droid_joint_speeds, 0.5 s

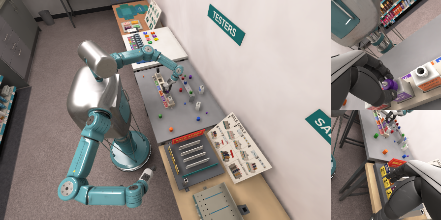R joints 124 116 -114 108 113 -81 -67, 280 -484 188, 0 0 -100, 51 86 0, 96, tips 15 -12 123, 21 106 124, 4 106 125. L joints 89 33 -104 65 124 -92 -126, 459 233 98, 0 0 -100, 89 45 0, 19, tips 15 -30 124, 24 -63 125, 6 -64 125. Torso joints 342. Base. Camera 380 -660 1114, 3 56 -83, 100 -9 -2

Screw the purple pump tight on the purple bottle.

[0.00, 0.00, 0.01, 0.00, 0.00, -0.01, 0.01, 0.00, 0.000, 0.000, 0.000, 0.000, 0.000, 0.000, 0.000, 0.000, 0.000, 0.07, -0.18, -0.12, -0.05, -0.15, -0.20, -0.49, 0.96, 0.000, 0.000, 0.000, 0.000, 0.000, 0.000, 0.000, 0.000, 0.000, -0.003, 0.000, 0.000, 0.000]
